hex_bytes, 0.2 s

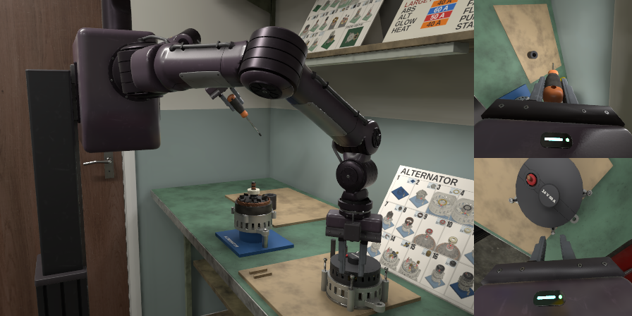R 247 380 807, 0 100 0, 93 0 -36, 28. L -2 57 1491, 59 76 26, 79 -61 -3, 31. Base. Camera 494, 0 17 99, 100 0 0

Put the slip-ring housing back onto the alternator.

81B8018B8800800800BF18017FD7FC800800800CA1800800800
